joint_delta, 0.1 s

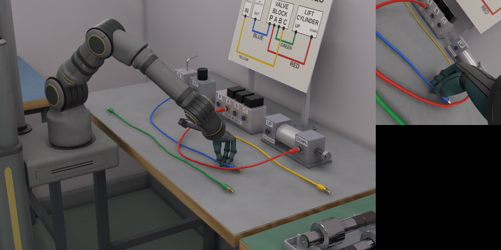R joints 72 38 16 91 37 46 -97, 385 -355 873, 0 0 -100, 98 20 0, 4, tips 13 30 105, 20 47 106, 6 47 106. Torso joints 516. Base. Camera -462 -1636 1617, 46 80 -38, 87 -50 -1

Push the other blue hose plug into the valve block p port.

R503484505525507491495496t500508499i500492499m500494499 B500500500
